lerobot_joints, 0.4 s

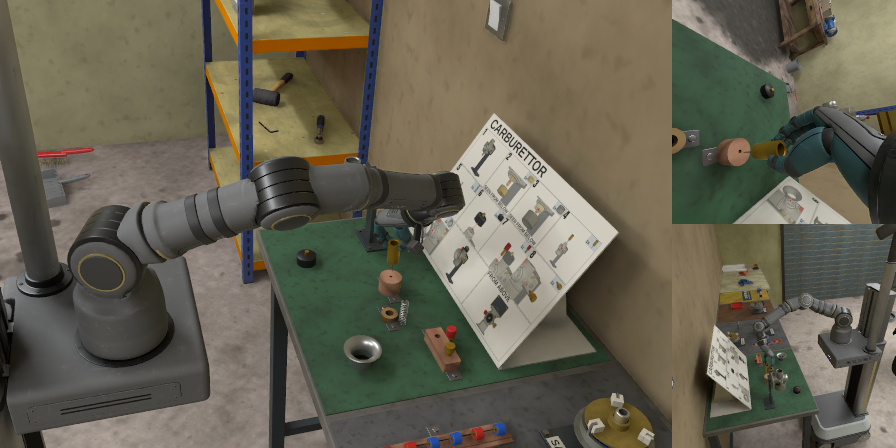R joints 20 61 42 63 5 69 -129, 562 138 113, 28 20 -94, -58 81 0, 17, tips 12 25 104, 20 55 105, 5 54 105. Torso joints 578. Base. Camera 89 -865 903, 27 78 -56, 95 -29 6
{"j1.pos": 20.1, "j2.pos": 60.9, "j3.pos": 42.3, "j4.pos": 63.5, "j5.pos": 5.4, "j6.pos": 68.7, "j7.pos": -129.3, "grip.pos": 21, "thumb_x.pos": 12.5, "thumb_y.pos": 24.7, "thumb_z.pos": 103.7, "index_x.pos": 19.9, "index_y.pos": 54.6, "index_z.pos": 104.8, "middle_x.pos": 5.4, "middle_y.pos": 54.4, "middle_z.pos": 104.7, "t1.pos": 578.5, "forward.pos": 0.0, "left.pos": 0.0, "turn_left.pos": 0.0}

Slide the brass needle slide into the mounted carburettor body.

{"j1.pos": 18.7, "j2.pos": 52.5, "j3.pos": 44.3, "j4.pos": 65.8, "j5.pos": 8.3, "j6.pos": 69.3, "j7.pos": -119.7, "grip.pos": 3, "thumb_x.pos": 14.0, "thumb_y.pos": 35.6, "thumb_z.pos": 100.5, "index_x.pos": 18.9, "index_y.pos": 48.0, "index_z.pos": 102.9, "middle_x.pos": 5.3, "middle_y.pos": 49.5, "middle_z.pos": 102.8, "t1.pos": 578.5, "forward.pos": 0.0, "left.pos": 0.0, "turn_left.pos": 0.0}
